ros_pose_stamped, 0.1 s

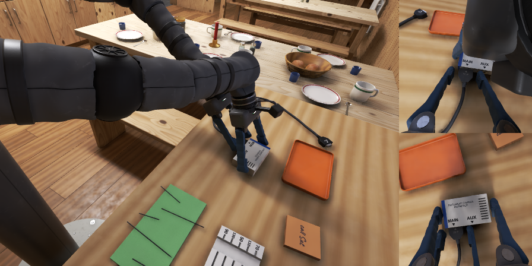R 720 -29 28, 27 -29 -92, -73 -68 0, 124. L 703 40 24, 49 -51 -71, -73 -69 0, 58. Camera 444 -425 497, 19 72 -67, 98 -19 8
right_pose: {position: {x: 0.7201, y: -0.0285, z: 0.0280}, orientation: {x: 0.897, y: -0.391, z: 0.188, w: 0.082}}
right_gripper: {position: 0.1240}
left_pose: {position: {x: 0.7033, y: 0.0398, z: 0.0241}, orientation: {x: 0.848, y: -0.366, z: 0.351, w: 0.151}}
left_gripper: {position: 0.0582}

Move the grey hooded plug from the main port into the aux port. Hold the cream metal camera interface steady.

right_pose: {position: {x: 0.7204, y: -0.0284, z: 0.0276}, orientation: {x: 0.897, y: -0.391, z: 0.190, w: 0.081}}
left_pose: {position: {x: 0.7034, y: 0.0399, z: 0.0235}, orientation: {x: 0.848, y: -0.366, z: 0.352, w: 0.151}}
